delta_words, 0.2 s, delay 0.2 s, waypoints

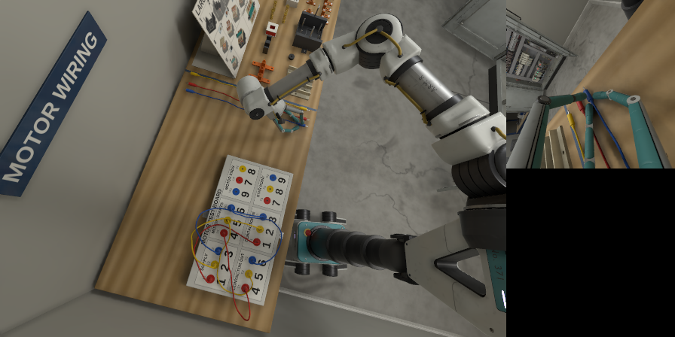R 287 835 409, 76 65 -4, -65 76 4, 16, tips 0 -16 200, 13 4 198, -13 4 198. Base. Camera 847, 11 96 24, 99 -12 0

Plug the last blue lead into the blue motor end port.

R right 1 down 2 tipaway 0 close 2t500496500i478491492m522491492 B500500500
